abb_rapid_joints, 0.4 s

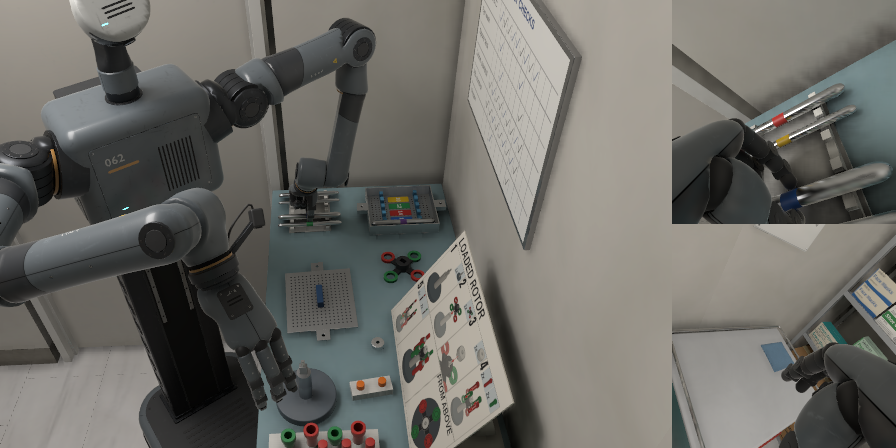R joints 87 51 -55 85 -113 85 -130, 627 -55 471, 0 0 -100, 100 0 0, 96, tips 17 -13 122, 29 106 124, 6 107 125, -18 107 121. L joints -1 103 -86 120 -122 38 21, -19 421 27, 12 -8 -99, 96 -26 14, 8, tips 17 -29 123, 25 -64 125, 6 -43 75, -13 -40 67. Torso joints 845. Base. Camera 1101 -245 1175, -61 42 -67, 58 81 -2
T_ROB_R: MoveAbsJ [86.7,51.3,-55.4,84.9,-113.4,85.3,-130.4], vmax, fine, tool0;
T_ROB_R: g_MoveTo 96.0;
T_ROB_R: Set_thumb [16.8,-12.7,121.9];
T_ROB_R: Set_index [29.1,105.9,123.5];
T_ROB_R: Set_middle [5.6,107.0,124.6];
T_ROB_R: Set_ring [-18.0,106.8,121.1];
T_ROB_L: MoveAbsJ [-1.3,103.4,-85.8,119.8,-121.5,37.8,20.6], vmax, fine, tool0;
T_ROB_L: g_MoveTo 8.3;
T_ROB_L: Set_thumb [17.2,-29.1,123.1];
T_ROB_L: Set_index [25.1,-64.3,124.9];
T_ROB_L: Set_middle [5.6,-43.5,74.5];
T_ROB_L: Set_ring [-13.1,-40.4,66.8];
Set_torso [844.6];
Set_base [0.0,0.0,0.0];

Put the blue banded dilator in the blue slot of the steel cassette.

T_ROB_L: g_MoveTo 4.4;
T_ROB_L: Set_thumb [17.2,-32.0,124.0];
T_ROB_L: Set_index [25.1,-59.3,124.9];
T_ROB_L: Set_middle [5.6,-43.6,74.5];
T_ROB_L: Set_ring [-13.2,-40.4,66.9];
